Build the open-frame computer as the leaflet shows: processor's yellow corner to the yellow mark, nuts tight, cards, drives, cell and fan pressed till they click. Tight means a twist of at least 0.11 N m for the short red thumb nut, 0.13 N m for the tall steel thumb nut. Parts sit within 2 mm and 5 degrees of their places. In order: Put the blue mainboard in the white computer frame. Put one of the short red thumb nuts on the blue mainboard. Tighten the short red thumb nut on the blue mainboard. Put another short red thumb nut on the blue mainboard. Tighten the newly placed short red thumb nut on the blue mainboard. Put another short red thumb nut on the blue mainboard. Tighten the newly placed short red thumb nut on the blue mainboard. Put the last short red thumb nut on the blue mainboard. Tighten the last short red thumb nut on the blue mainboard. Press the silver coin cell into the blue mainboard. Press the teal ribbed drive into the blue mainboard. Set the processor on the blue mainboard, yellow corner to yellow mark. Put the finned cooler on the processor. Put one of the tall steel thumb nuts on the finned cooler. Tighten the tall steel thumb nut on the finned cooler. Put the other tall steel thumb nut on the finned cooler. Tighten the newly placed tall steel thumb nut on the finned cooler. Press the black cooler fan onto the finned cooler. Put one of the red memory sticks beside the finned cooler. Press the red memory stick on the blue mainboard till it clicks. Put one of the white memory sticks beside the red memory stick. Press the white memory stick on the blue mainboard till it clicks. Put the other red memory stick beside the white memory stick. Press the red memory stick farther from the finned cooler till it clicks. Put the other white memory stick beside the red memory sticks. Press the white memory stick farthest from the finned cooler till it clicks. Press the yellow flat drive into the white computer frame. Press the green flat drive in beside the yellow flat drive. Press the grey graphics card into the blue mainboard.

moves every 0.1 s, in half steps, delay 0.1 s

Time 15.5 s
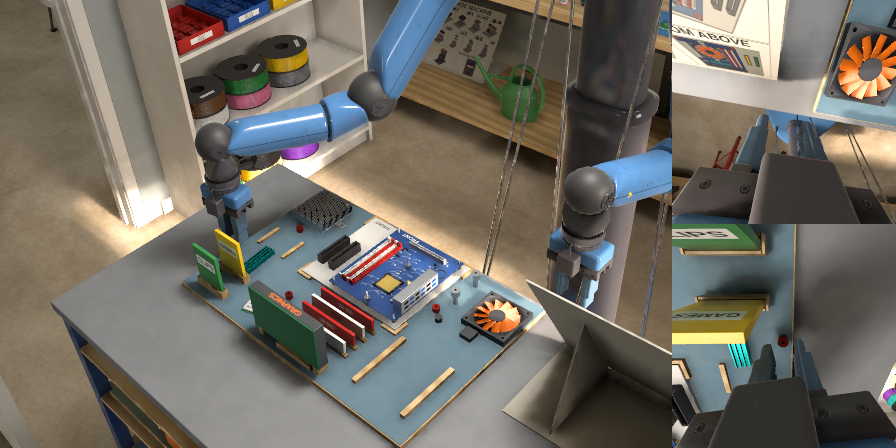C539 R424764567500600500418500557025e499702594 L581756502500600501429500570038e642713551

R499524496
R498530498
R498528500
R500516500
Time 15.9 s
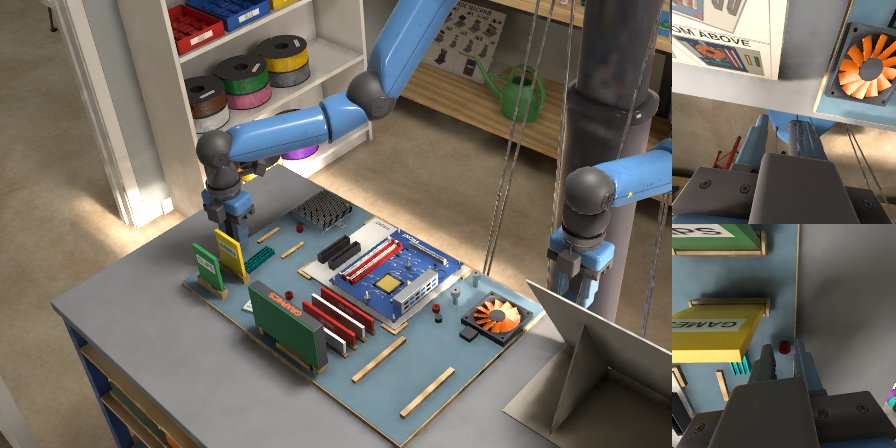C539 R424768567500600500418500557025e499701594 L581756502500600500429500570038e642713551

hold
hold
R502498500500502500481
R500500500
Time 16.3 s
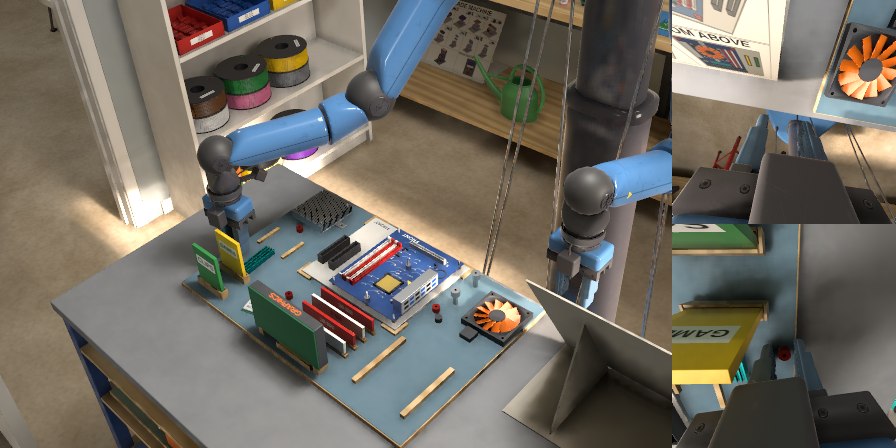C539 R424770567500600500418500557025e499701594 L581756502500600500429500570038e642713551

hold
hold
hold
hold
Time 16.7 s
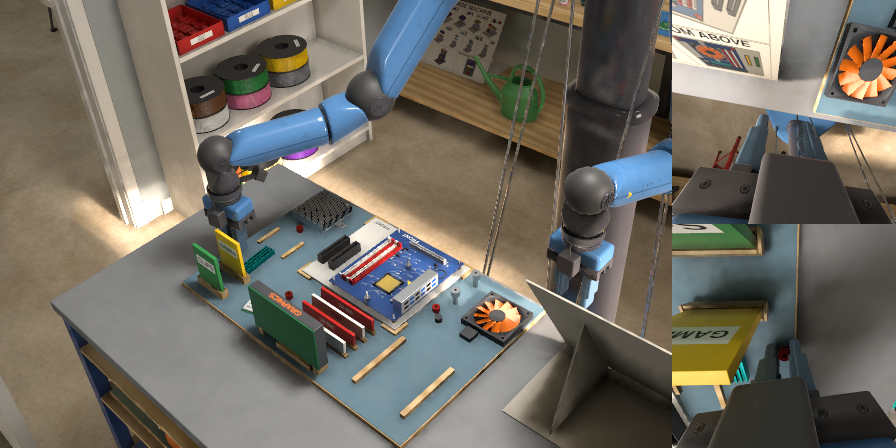C539 R424770566500600500418500558014e498701594 L581756502500600500429500570038e642713551

hold
hold
R506484501
R518470500
R551472501
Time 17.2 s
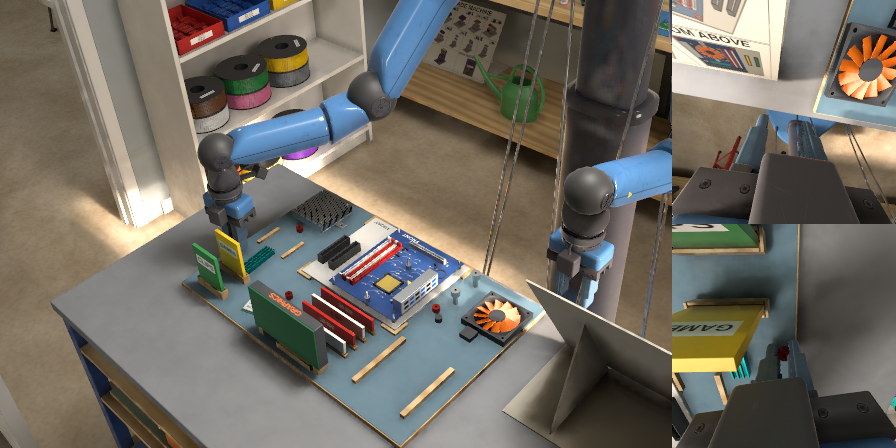C539 R424769567500600500418500558014e499702594 L581756502500600500429500570038e642713551

R587480503
R612486503
R622488503
R624488503
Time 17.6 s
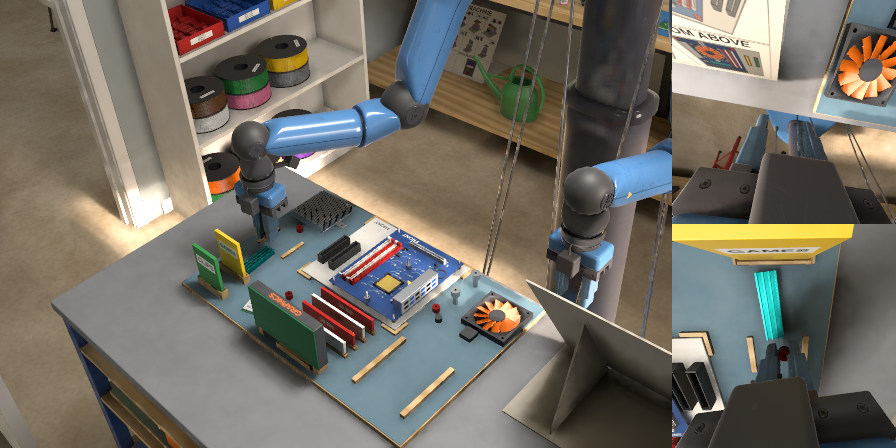C539 R444764567499600500419499558014e515710598 L581756502500600500429500570038e642713551

R622490503
R622492503
R622494503
R624498503
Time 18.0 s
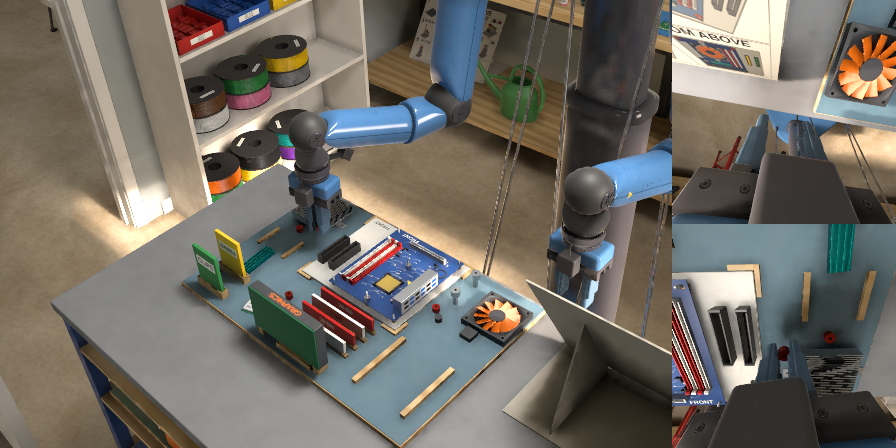C539 R471761567499600500419499558014e537716606 L581756502500600500429500570038e642713551

R626500504
R622502503
R612504503
R585506503
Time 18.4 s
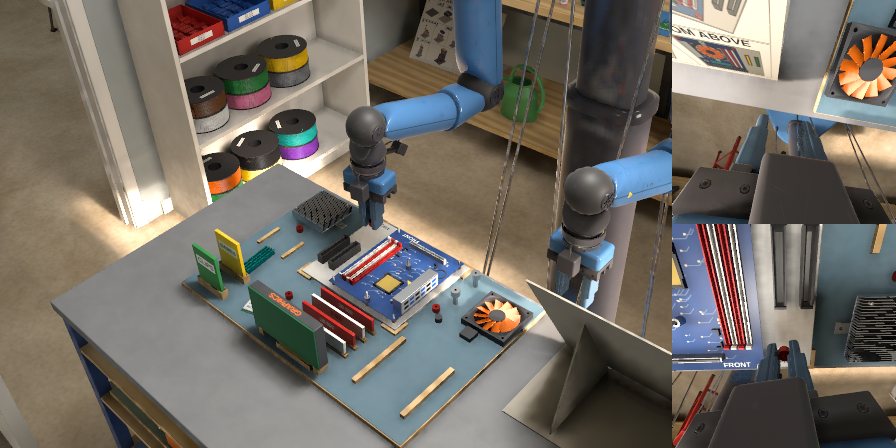C539 R495761568499600500419499558014e555716619 L581756502500600500429500570038e642713551

R555506502
R525504499
R506502499
hold
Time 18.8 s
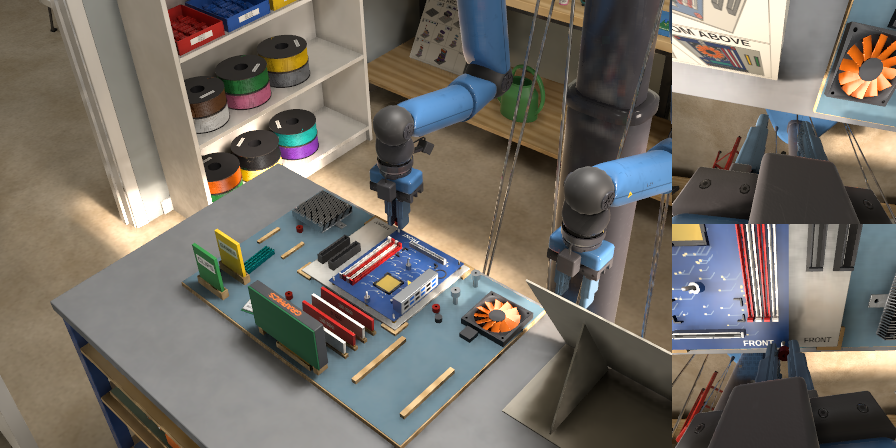C539 R508762568500600500419500558014e560714627 L581756502500600500429500570038e642713551

hold
R502504498
R502510498500498502500
R500516498
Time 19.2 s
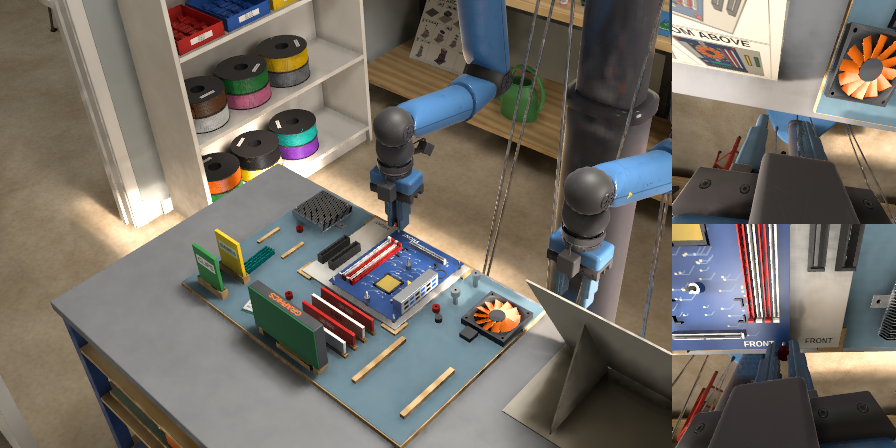C539 R508763568500600500418500558014e560714627 L581756502500600500429500570038e642713551

R500518500
R500512500
hold
hold
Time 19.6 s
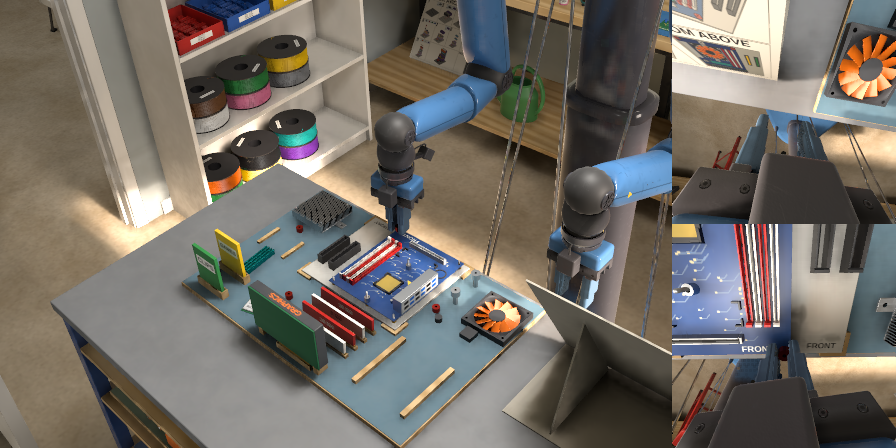C539 R508765568499600500418499557014e561714628 L581756502500600500429500570038e642713551

R500502500500500498510
R500502500500500498504
hold
hold
hold
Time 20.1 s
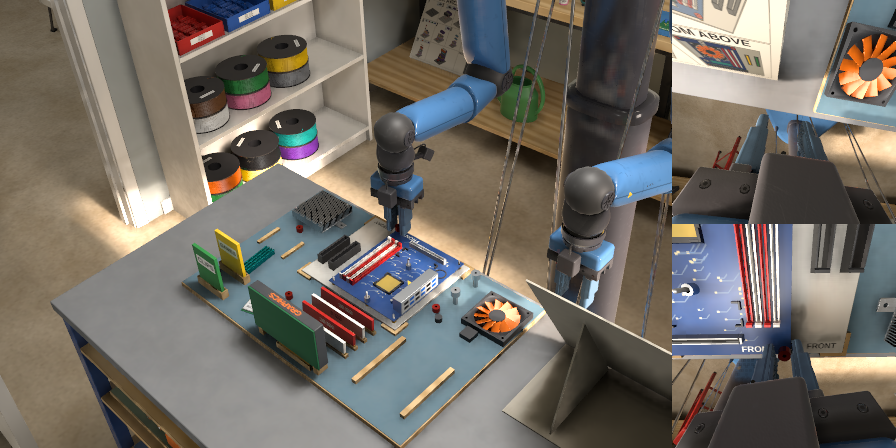C539 R508765568500600500418500557024e560714628 L581756502500600500429500570038e642713551

hold
R496500491
R489500475
R499500487
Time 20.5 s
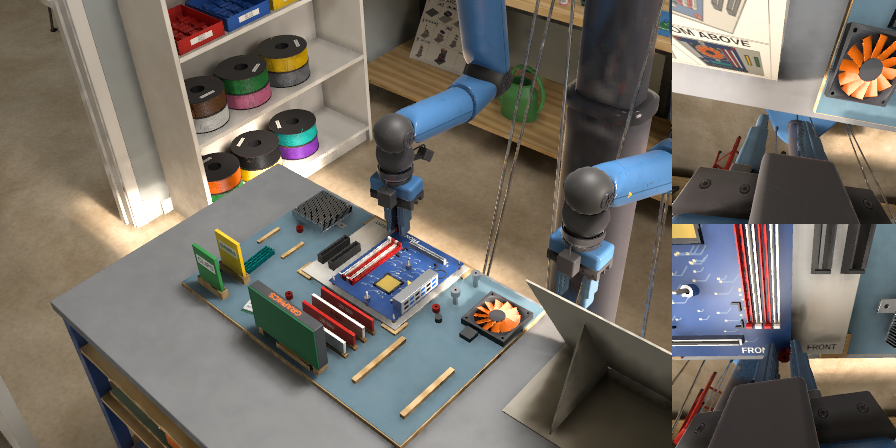C539 R508766567500600500418500557018e560714627 L581756502500600500429500570038e642713551

R529500525
R537500545
R519500535
R487500501
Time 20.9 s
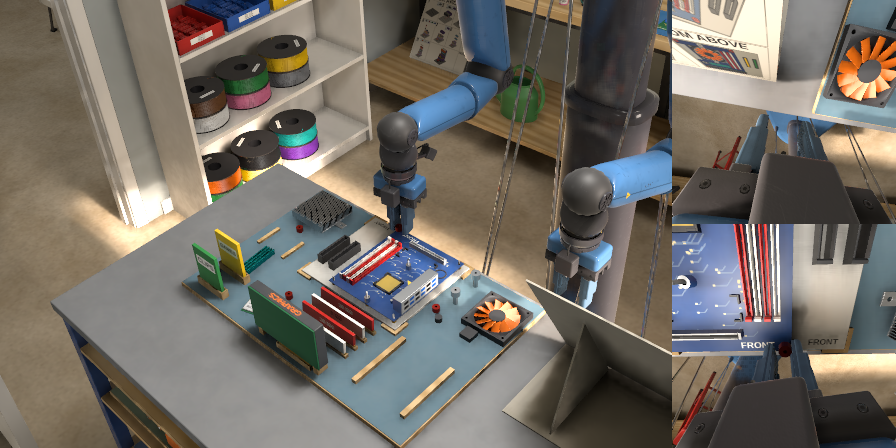C539 R509766569500600500418499557019e563713631 L580756502500600500429500570038e642713551

R459500462
R462500450500500500500
R483500465
R514500501
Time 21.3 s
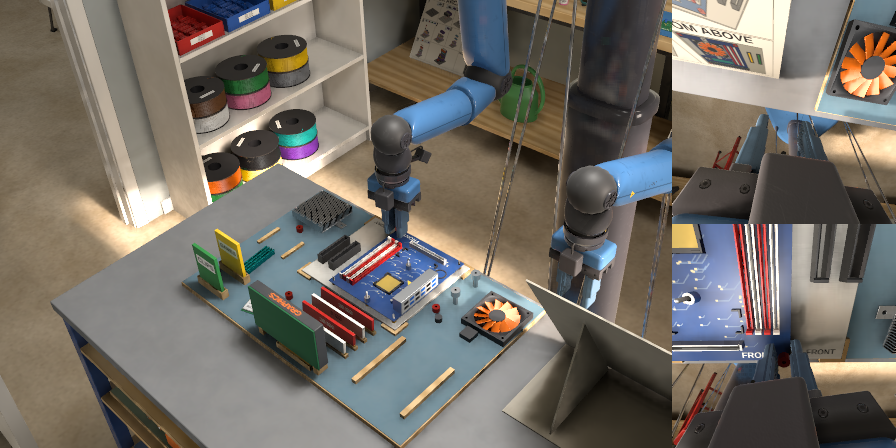C539 R507766566500600500418500557018e558715625 L582756502500600500429499570038e642713551

R542498540
R542498550
R519498535
R487498501
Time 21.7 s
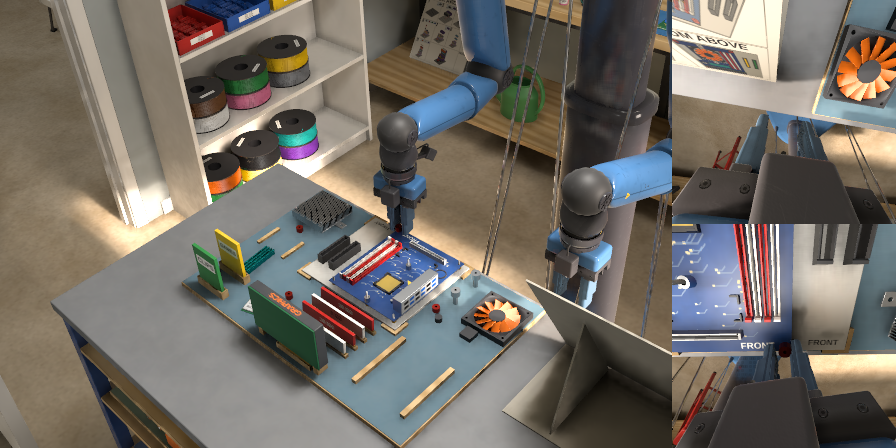C539 R510766570499600500418500557018e563713631 L580756502500600500429500570038e642713551

R457500462
R458500450
R481500465
R514500501
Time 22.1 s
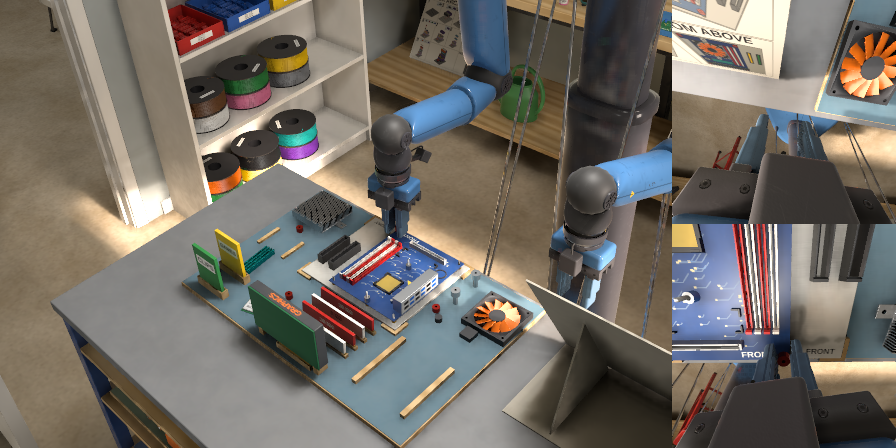C539 R506766565500600500418500557018e559715625 L582756502500600500429499570038e642713551

R543500538
R540498550
R519498535
R486498499
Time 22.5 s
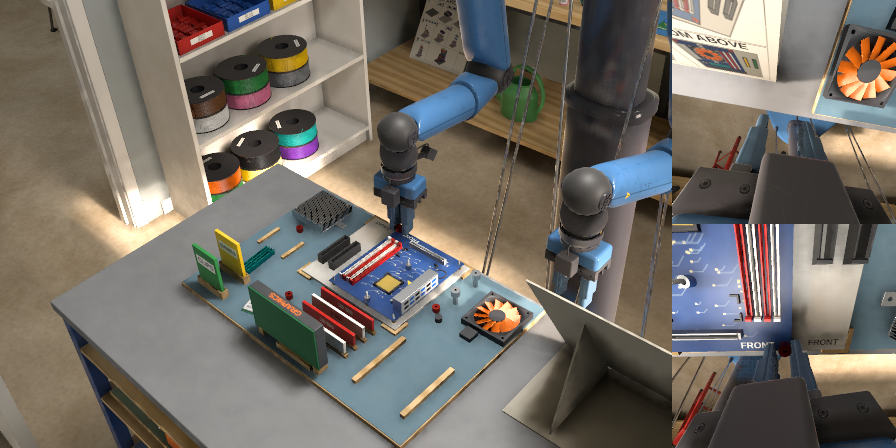C539 R510766570499600500418500557018e563713631 L580756502500600500429500570038e642713551

R456500459
R458502450
R483500465
R516500502
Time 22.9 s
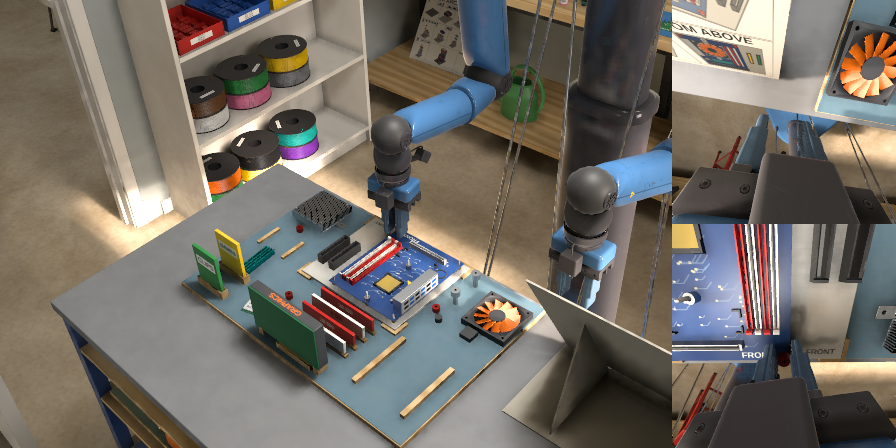C539 R507766566500600500418500557019e558715625 L582756502500600500429499570038e642713551

R542500540
R542498550
R519498535
R487498501
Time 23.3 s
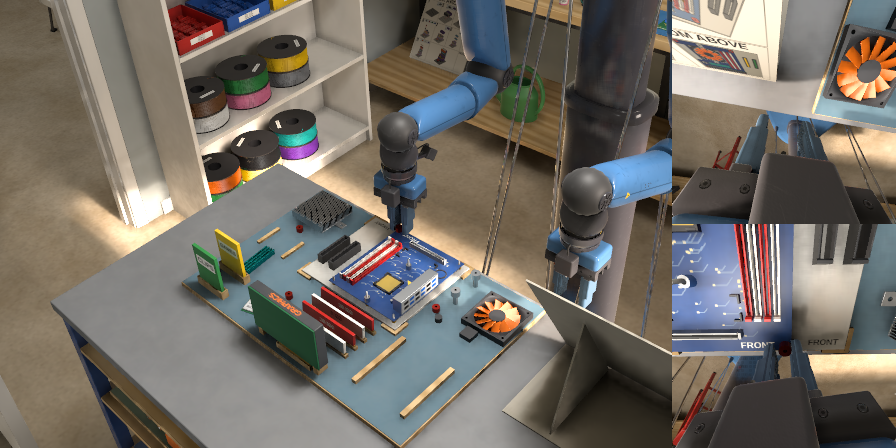C539 R510766570499600500418500557018e563713631 L580756502500600500429500570038e642713551

R460500467
R461502456
R478502469
R495500485
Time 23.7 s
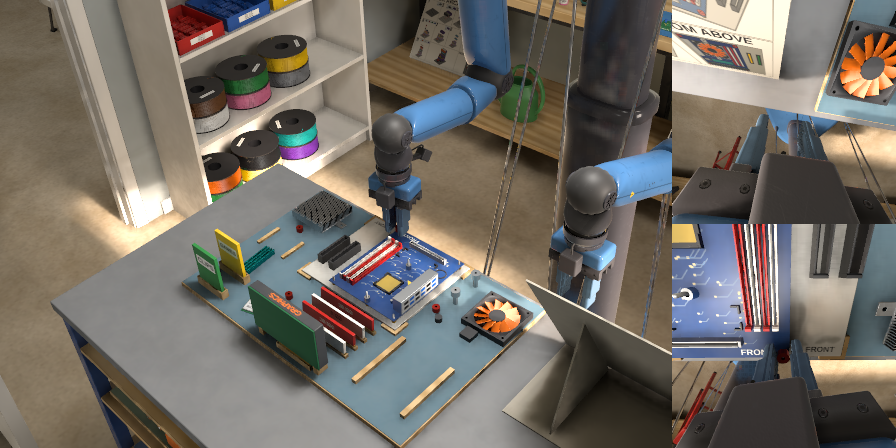C539 R507766567500600500418500557019e559715625 L582756502500600500429499570038e642713551

hold
hold
hold
hold
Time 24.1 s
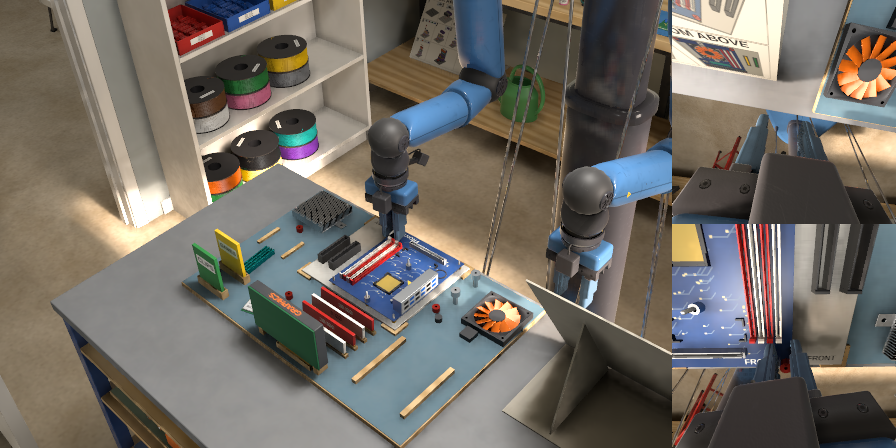C539 R505766564500600500418500557018e558715625 L581756502500600500429500570038e642713551

hold
hold
R498500500
R498500500
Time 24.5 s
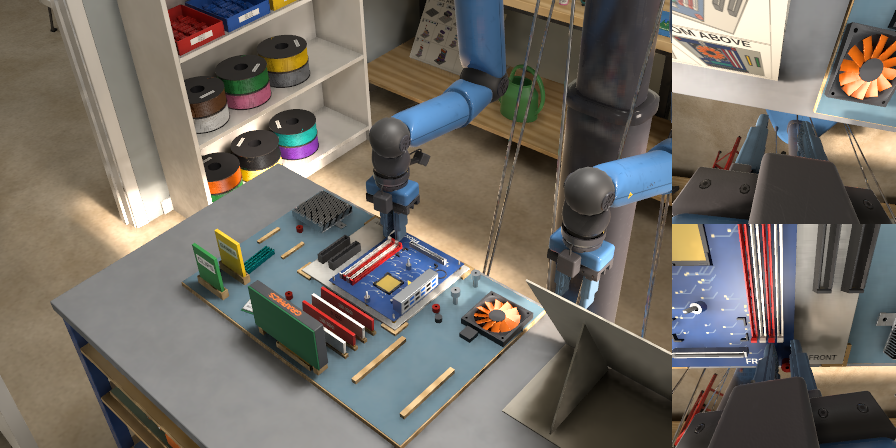C539 R506766564500600500418500557018e558715625 L581756502500600500429500570038e642713551

hold
hold
hold
R504500499
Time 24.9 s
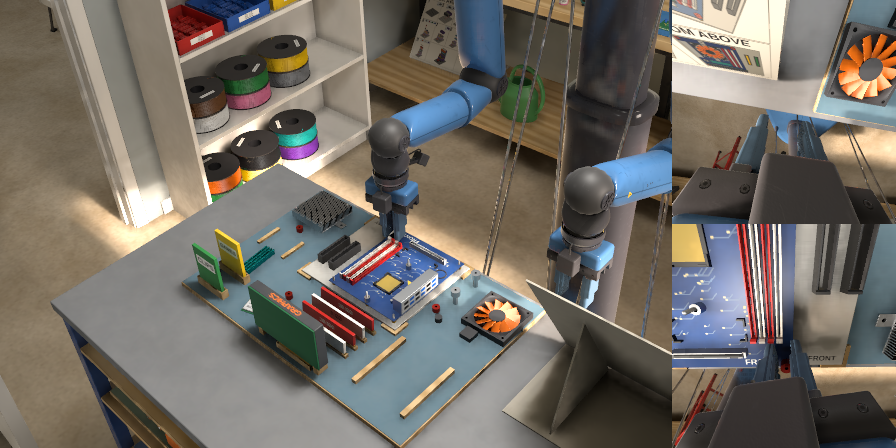C539 R505766564500600500418500557018e557715624 L581756502500600500429500570038e642713551

R509500504
R524500522
R535500536
R523500534
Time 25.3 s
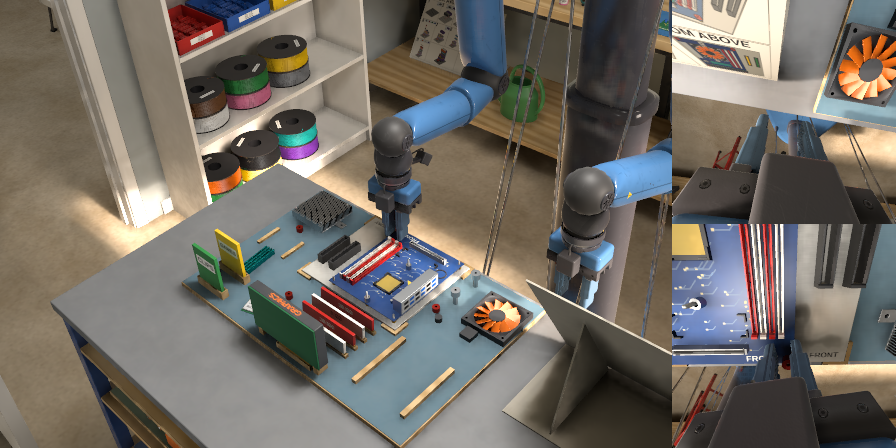C539 R507766566499600500418499557019e559714627 L581756502500600500429500570038e642713551

R502500517
R476498487
R463498465
R475500466
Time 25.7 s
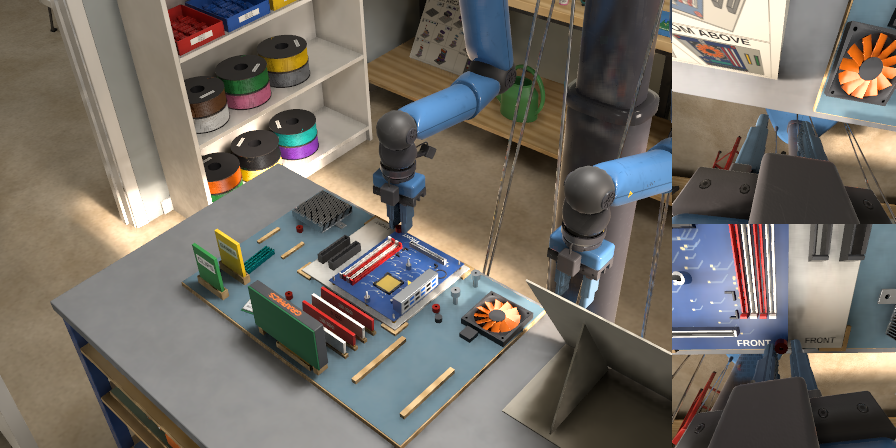C539 R509766569500600500418500557018e561714628 L581756502500600500429500570038e642713551

R500500484
R526500514
R537500537
R525500534
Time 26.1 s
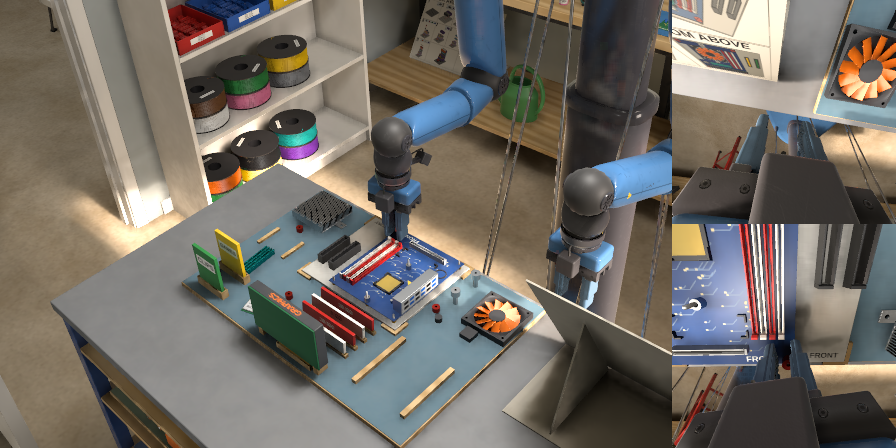C539 R507766564500600500418500557018e559714627 L581756501500600501429500570038e642713551

R500498516
R476498487
R463500463
R473500463
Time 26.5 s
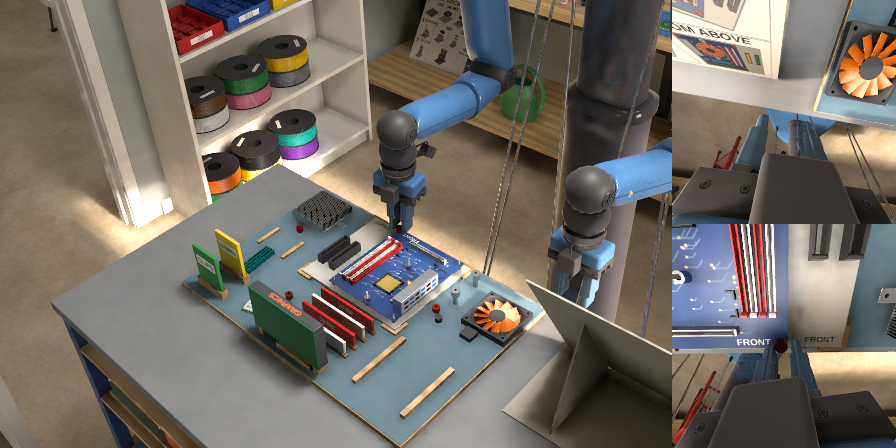C539 R509766569500600500418500557018e562714628 L581756502500600500429500570038e642713551

R498500483 L496500499
R524502513
R537500535
R525498534
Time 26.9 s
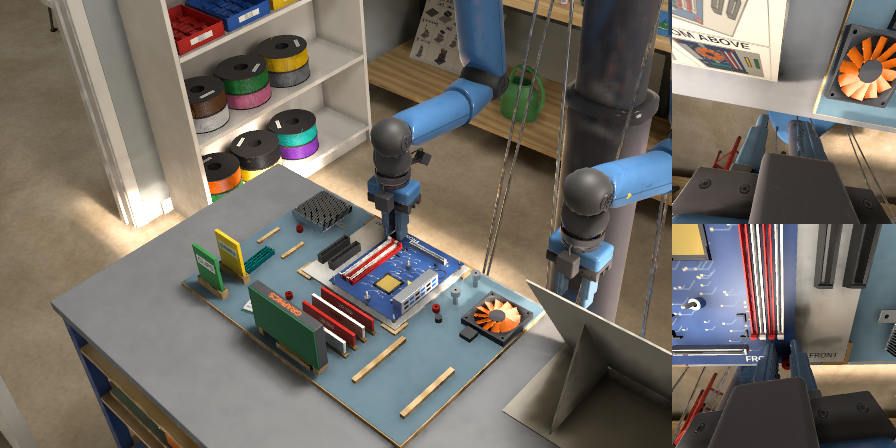C539 R507766566500600500418500557019e559714627 L580756501500600501429500570038e642713551

R504498519
R479498491
R467500472
R480500479
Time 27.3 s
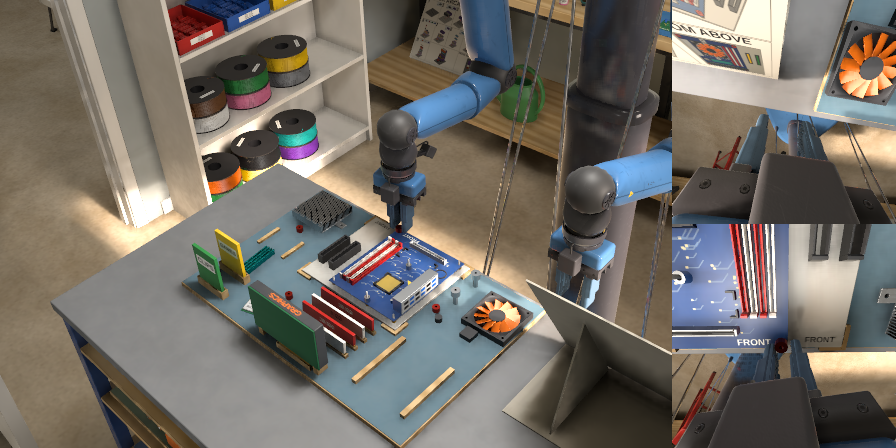C539 R509766570500600500418500557018e562714628 L581756502500600500429500570038e642713551

R501500496500500502481
R507502504
hold
hold
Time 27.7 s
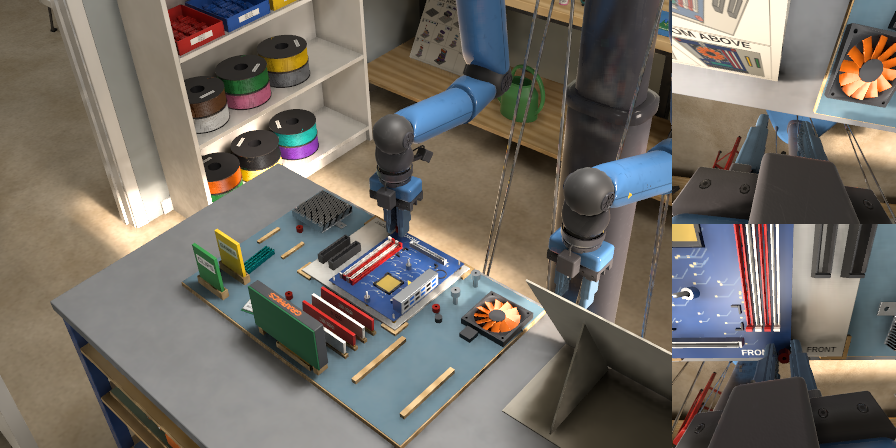C539 R508766567500600500418500557018e560714627 L581756502500600500429500570038e642713551

hold
hold
R500498502500508500500
R502498502500546500500
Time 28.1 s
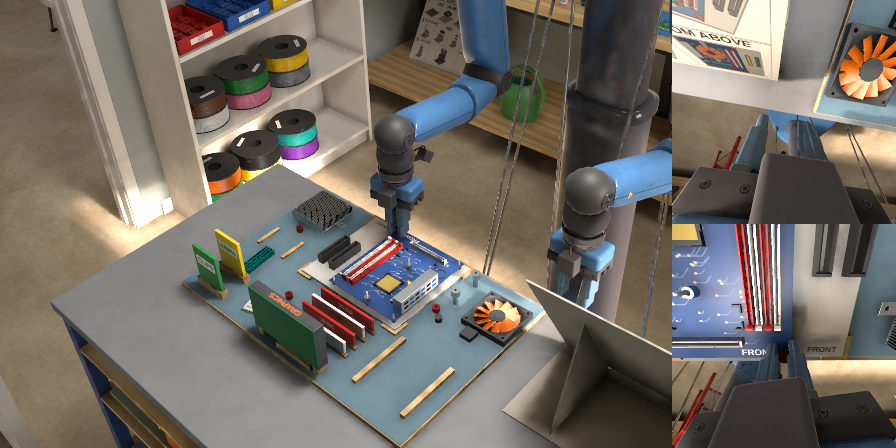C539 R508766567499600499418500557014e560714628 L581756502500600500429500570038e642713551

R502498502500578500500
R502498502500558498500
R502498500500524498500
R500498500500506500500
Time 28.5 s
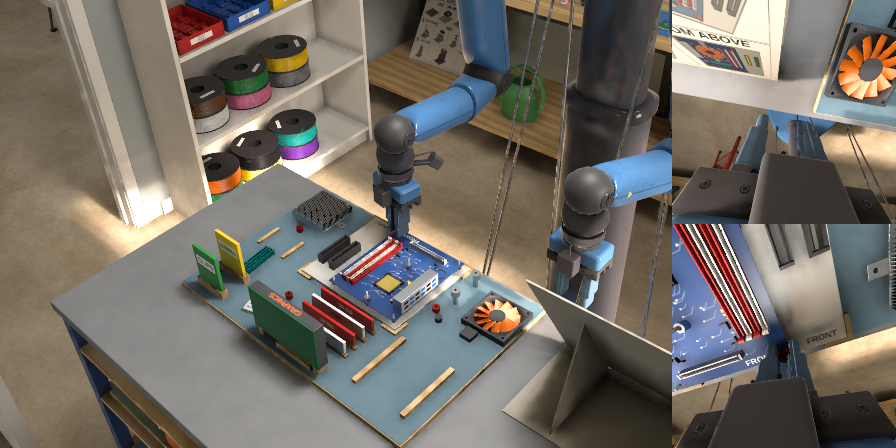C539 R508766567500600500445500583014e560714628 L581756502500600500429500570038e642713551

hold
R500498500500504500500
R500498500500526500500
R500498500500544500500
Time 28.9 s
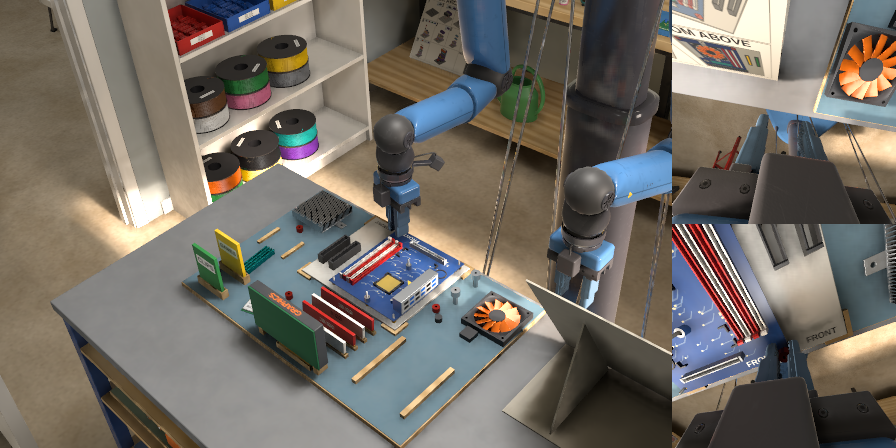C539 R508766567500600500448500585014e560714627 L581756502500600500429500570038e642713551

R500498500500532500500
hold
hold
hold
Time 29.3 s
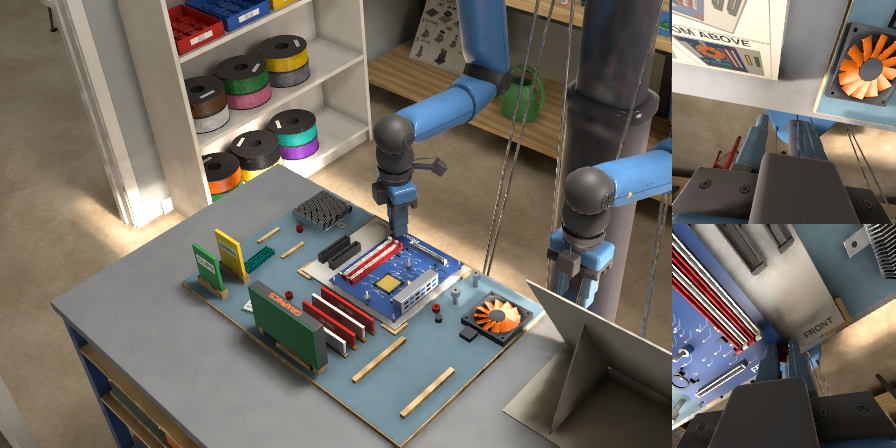C539 R508766567500600500467500594014e560714627 L581756502500600500429500570038e642713551

hold
hold
R502496500
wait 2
R502496500500526500500
R502496500500552500500
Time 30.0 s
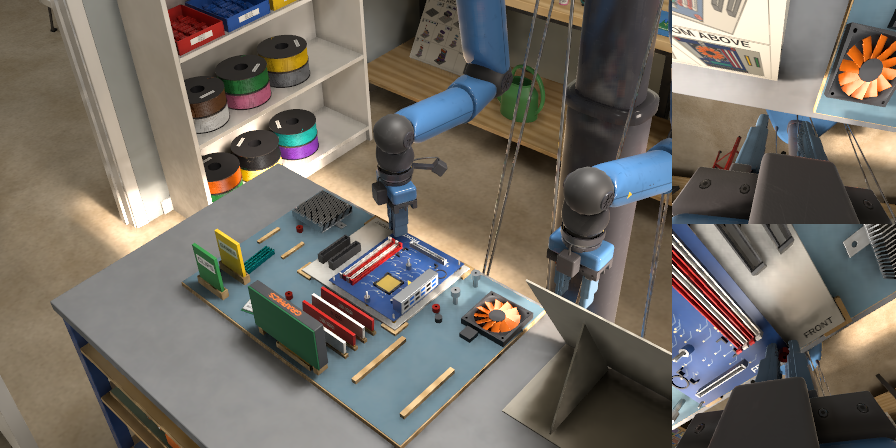C539 R508766567500600500467500594014e561714628 L581756502500600500429500570038e642713551

R502496500500558500500
R500496498498554500500
R500496498498536500500
hold
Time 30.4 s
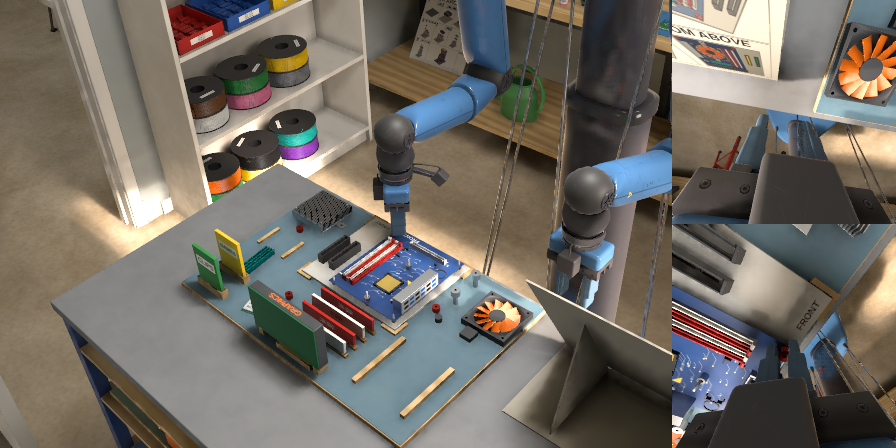C539 R508766568500600500509500600013e561714628 L581756502500600500429500570038e642713551

hold
R500496498500502500510
R500496498500502500504
hold
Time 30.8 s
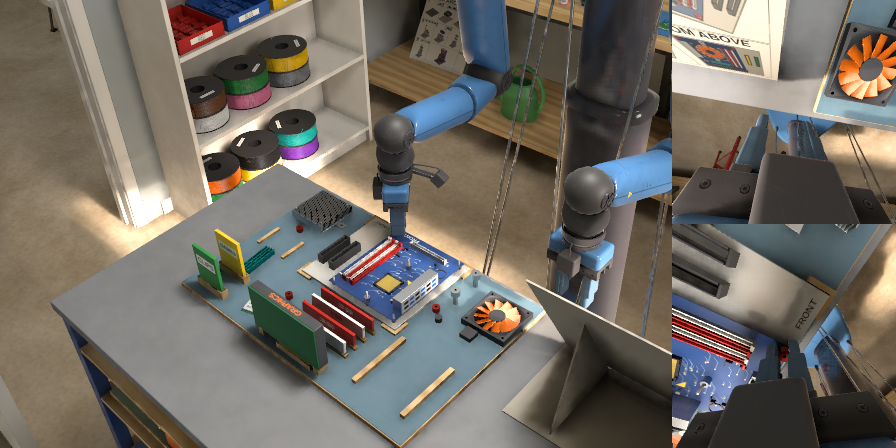C539 R508766568500600500512500599013e561714628 L581756502500600500429500570038e642713551

R502498500500500500500
hold
hold
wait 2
R500500500500494500500
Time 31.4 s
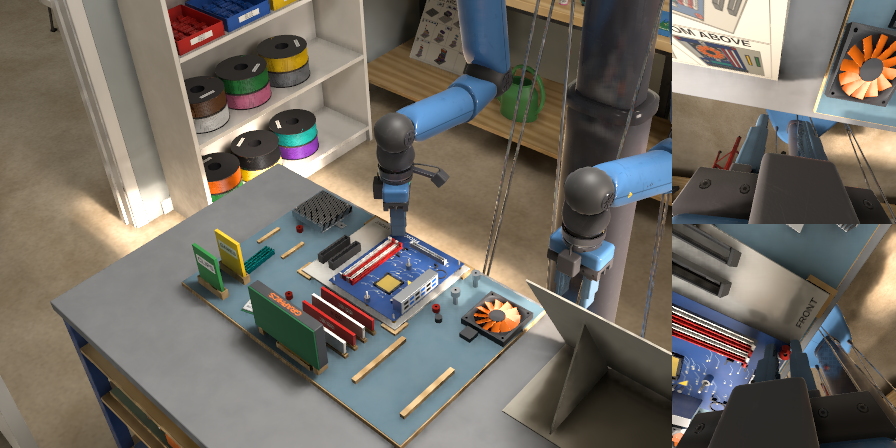C539 R508765567500600500512500599017e561714628 L581756502500600500429500570038e642713551

R500500500500460500500
R500500500500424500500
R500500500500408500500
R500500500500406500500
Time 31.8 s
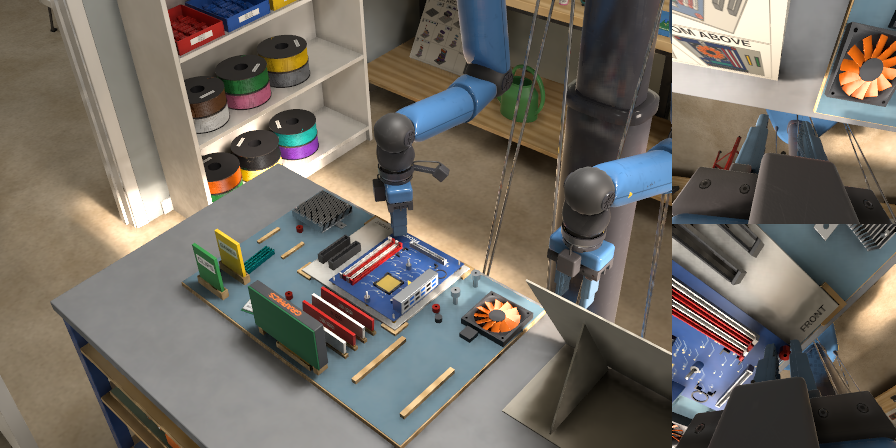C539 R508765567500600500482500598017e561714628 L581756502500600500429500570038e642713551

R500500502500406502500
R500500500500412502500
R500500500502446500500
hold
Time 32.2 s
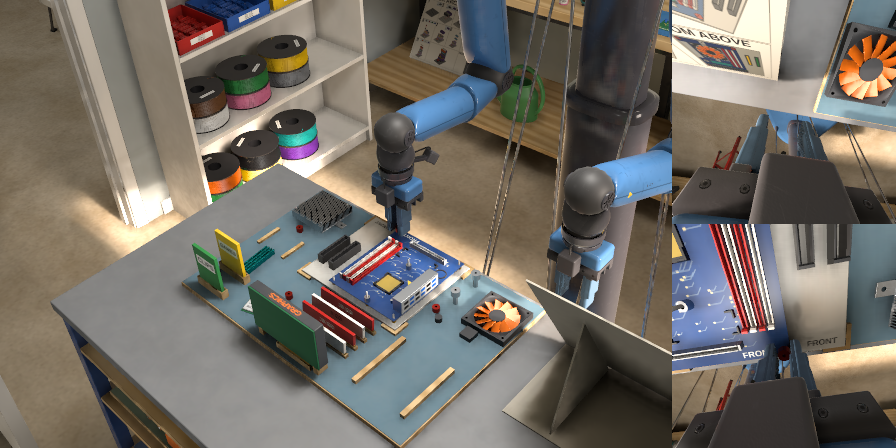C539 R508766567500600499423500564017e561714628 L581756502500600500429500570038e642713551

R500498500500498500500
R500498500500500500483
hold
hold
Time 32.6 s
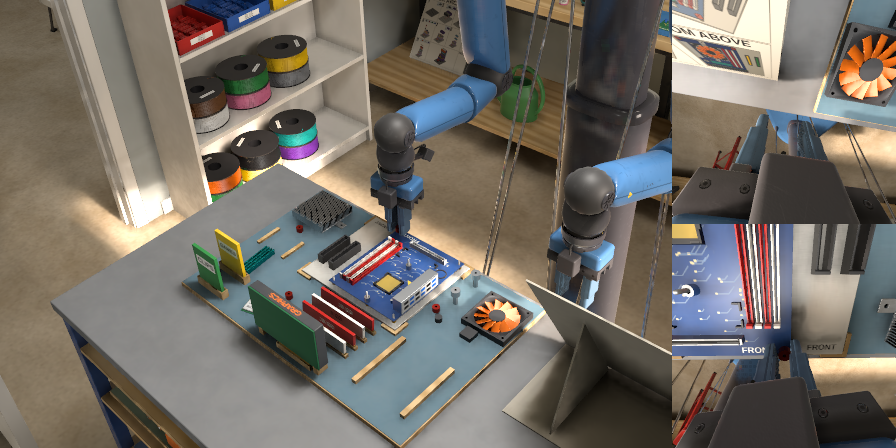C539 R508765567500600500418500557017e560714628 L581756502500600500429500570038e642713551

hold
hold
R500500500
R500500500500508500500
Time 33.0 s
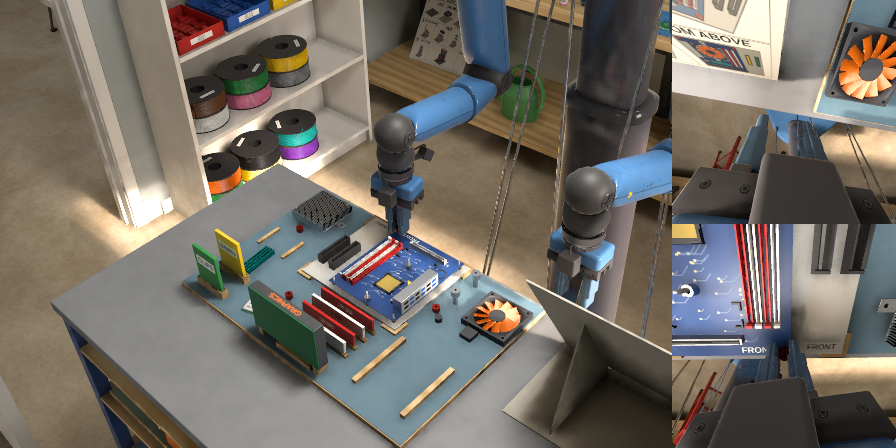C539 R508765567500600500418500557014e560714628 L581756502500600500429500570038e642713551

R500500500500544500500
R500500500500576500500
R500500500498556500500
R500500500498522500500
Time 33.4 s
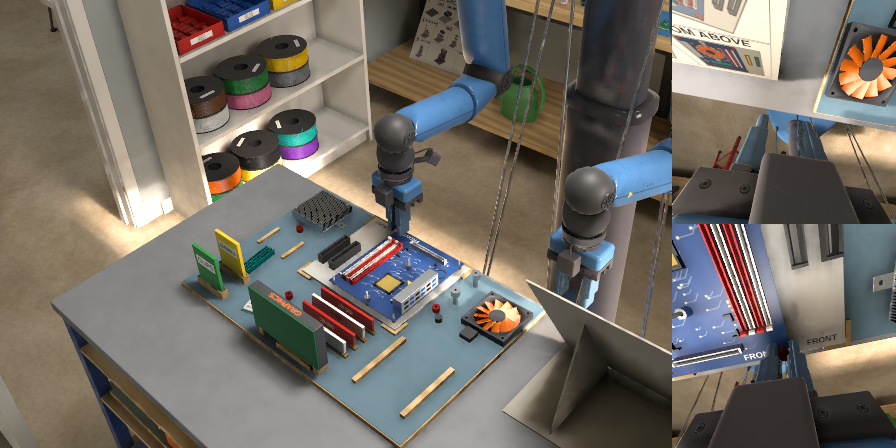C539 R508765567500600500439500579014e560714628 L581756502500600500429500570038e642713551

R500500500500506500500
hold
R500500500500502500510
R500500500500500500504
hold
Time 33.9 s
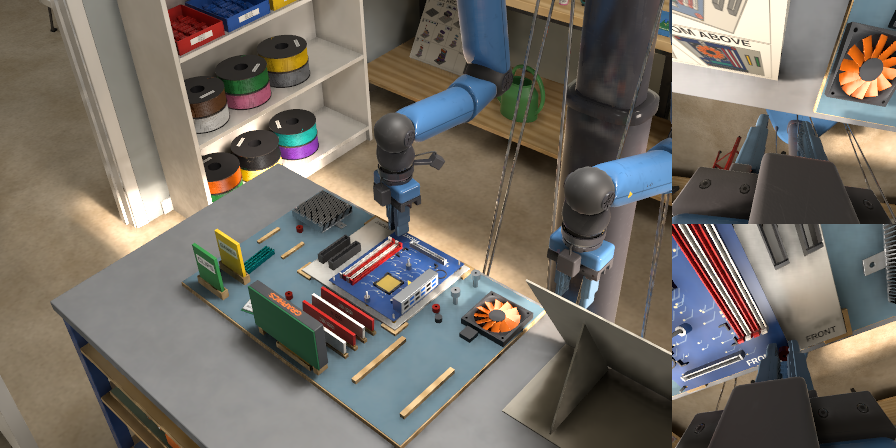C539 R508766567499600500447500585013e561714628 L581756502500600500429500570038e642713551

hold
hold
hold
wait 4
R500496500
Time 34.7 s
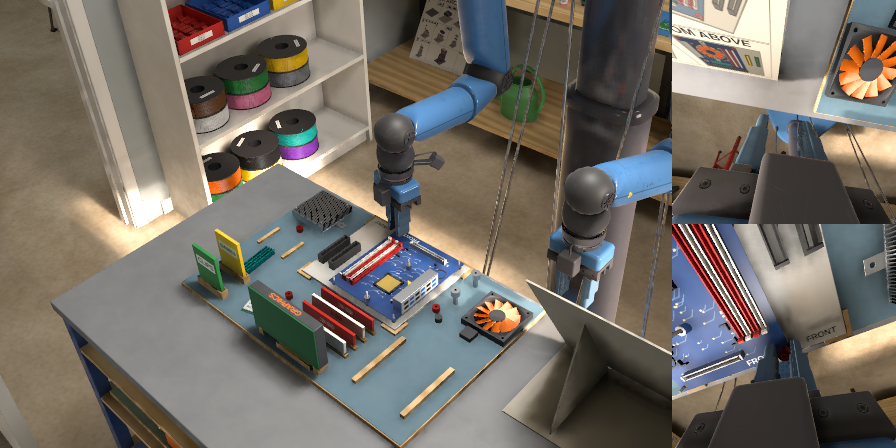C539 R508766567499600500447500585017e561714628 L581756502500600500429500570038e642713551

R500482500
R498468502500500500508
R483460504500498500500
R463460508500496500500
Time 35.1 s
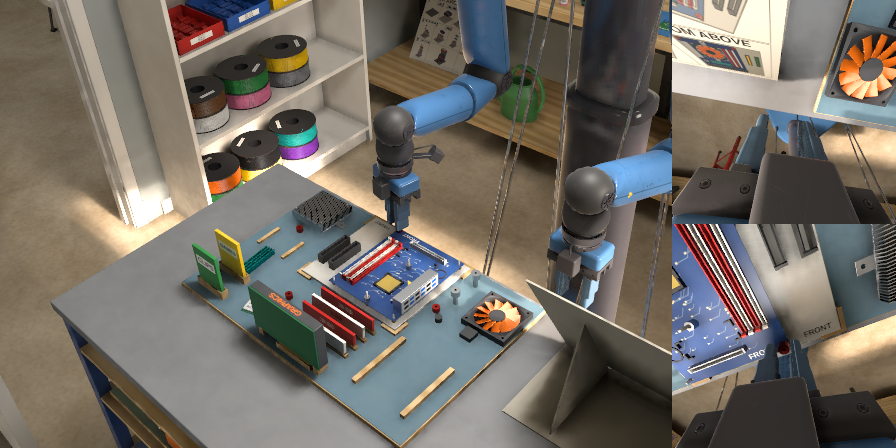C539 R507761568500600500446500584018e560714627 L581756502500600500429500570038e642713551

R431474513500492500500
R403492519500488500500
R388502522502486500500
R382502523502486500500
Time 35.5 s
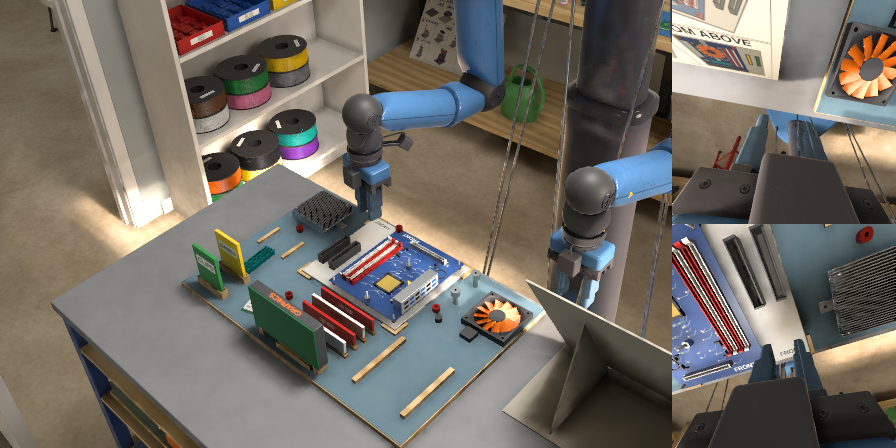C539 R491756571500600499441501580025e556716618 L581756502500600500429500570038e642713551

R382500523502486500500
R386502524502486502500
R399510520500486502500
R416520516500490502500
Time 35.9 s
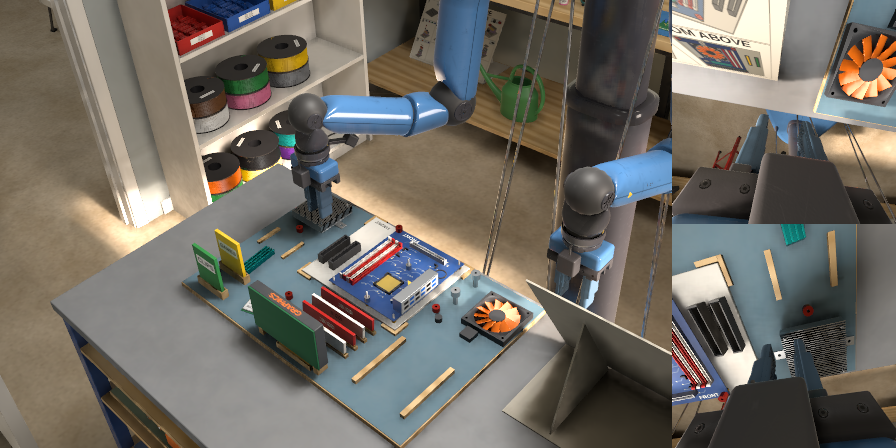C539 R466757576500600499432501574025e539716608 L581756502500600500429500570038e642713551

R448528511502494502500
R479532503
R496522501
hold
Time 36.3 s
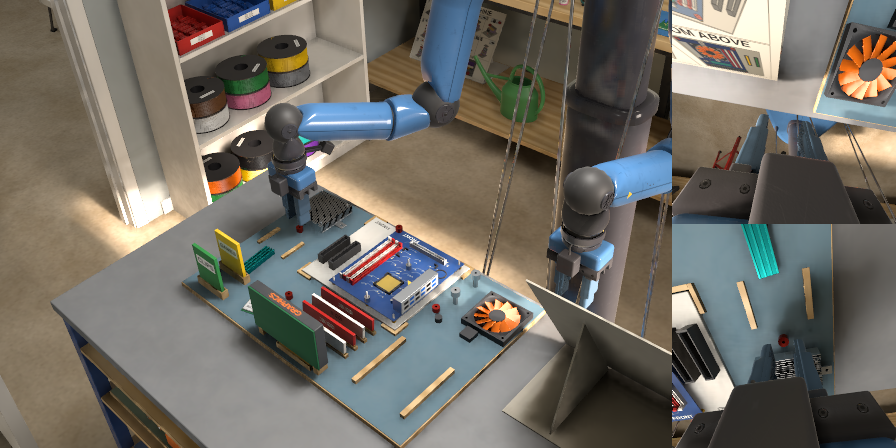C539 R456763578500600500429500571025e531715606 L581756502500600500429500570038e642713551

R502500500500500500500
hold
R498502498
R498512498
